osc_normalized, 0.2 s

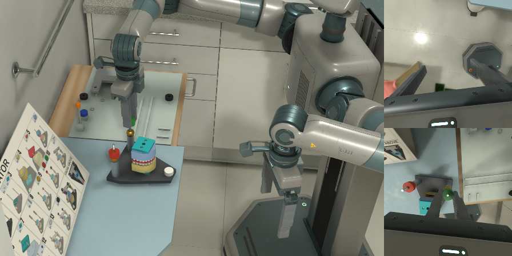R 637 -30 136, 0 0 -100, -52 -86 0, 29. L 355 487 254, 0 0 -100, 0 -100 0, 128. Base. Camera 757 1380 1319, -16 -74 -65, -98 19 3

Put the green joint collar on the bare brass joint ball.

[0.001, 0.004, -0.071, 0.000, 0.000, 0.000, 1.00, 0.000, 0.000, 0.000, 0.000, 0.000, 0.000, -1.00, 0.000, 0.000, 0.000]
